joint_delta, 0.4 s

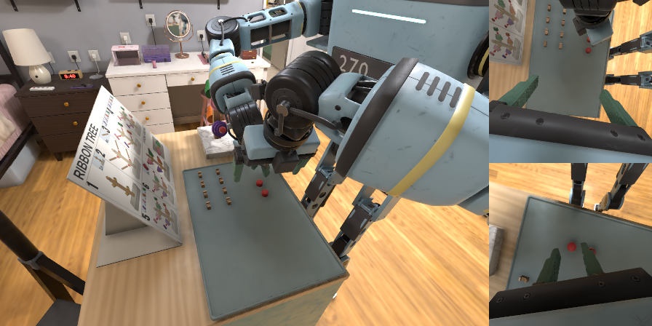R joints 89 19 -108 97 96 -81 57, 327 -81 77, -35 -12 -93, -33 94 0, 37. L joints 86 37 -77 104 94 -80 141, 426 86 233, -9 -36 -93, -97 25 -1, 110. Torso joints 510. Base. Camera 637 368 530, -39 -68 -62, -88 47 4

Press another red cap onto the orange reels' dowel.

R455489482462464528484500 B500500500
